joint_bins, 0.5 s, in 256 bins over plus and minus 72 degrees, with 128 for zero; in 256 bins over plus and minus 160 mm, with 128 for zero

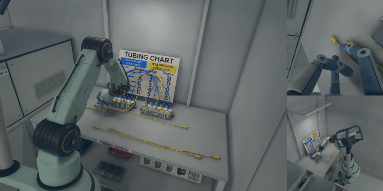R joints 6 35 102 60 62 40, 476 140 53, -1 76 -65, 1 -65 -76, 29, tips 0 28 102, 17 9 146, -17 10 147. Torso joints 252. Base. Camera -447 -423 712, 84 23 -49, 28 -96 4

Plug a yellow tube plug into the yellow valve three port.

121 131 129 134 122 127 51 128 128 128 128 128 128 128 128 128 128 128 128 128
